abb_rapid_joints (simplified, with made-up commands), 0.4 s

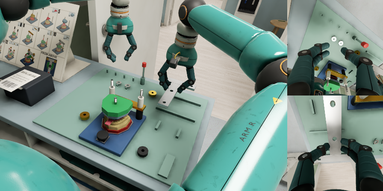R joints 136 54 -89 76 114 -93 -39, 576 -115 105, 0 4 -100, 0 100 4, 26, tips 0 -22 145, 12 21 146, -12 21 146. L joints 144 45 -104 58 -56 92 -22, 620 111 131, 1 -2 -100, 49 -87 2, 29, tips 0 24 146, 12 -22 147, -12 -22 147. Torso joints 371. Base. Camera 24 -224 467, 75 29 -60, 41 -91 8
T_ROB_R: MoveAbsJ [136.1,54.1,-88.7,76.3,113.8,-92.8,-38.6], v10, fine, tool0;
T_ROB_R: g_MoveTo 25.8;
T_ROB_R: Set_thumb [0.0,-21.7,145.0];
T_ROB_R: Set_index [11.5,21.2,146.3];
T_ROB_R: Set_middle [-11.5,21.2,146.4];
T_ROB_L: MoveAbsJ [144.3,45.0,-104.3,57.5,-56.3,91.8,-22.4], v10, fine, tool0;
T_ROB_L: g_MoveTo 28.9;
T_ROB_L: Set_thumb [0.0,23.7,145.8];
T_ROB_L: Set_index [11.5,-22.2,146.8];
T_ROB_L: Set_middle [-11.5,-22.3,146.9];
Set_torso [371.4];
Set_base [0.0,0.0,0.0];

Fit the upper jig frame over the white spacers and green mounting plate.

T_ROB_R: MoveAbsJ [142.8,52.8,-85.0,83.7,118.8,-96.5,-26.8], v300, fine, tool0;
T_ROB_R: g_MoveTo 11.1;
T_ROB_R: Set_thumb [0.0,4.0,133.3];
T_ROB_R: Set_index [11.5,-0.4,138.5];
T_ROB_R: Set_middle [-11.5,0.5,138.6];
T_ROB_L: MoveAbsJ [144.3,45.0,-104.3,57.8,-56.4,91.6,-22.3], v10, fine, tool0;
T_ROB_L: g_MoveTo 29.1;
T_ROB_L: Set_thumb [0.0,24.0,145.7];
T_ROB_L: Set_index [11.5,-21.7,146.8];
T_ROB_L: Set_middle [-11.5,-23.2,146.9];
Set_base [-0.1,0.0,0.0];
